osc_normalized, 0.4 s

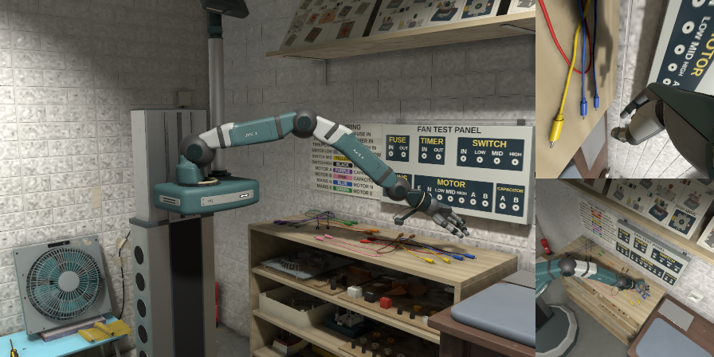R 667 544 85, 81 1 -59, -1 100 0, 12, tips 15 27 125, 15 66 126, 6 43 74. Base. Camera 1301 -877 457, -72 68 -14, 69 72 -1

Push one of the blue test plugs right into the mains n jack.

[-0.015, 0.167, -0.234, -0.006, 0.004, 0.045, 0.73, 0.000, 0.000, 0.000, 0.000, 0.000, 0.000, 0.000, 0.000, 0.000, 0.000, 0.000, 0.000]
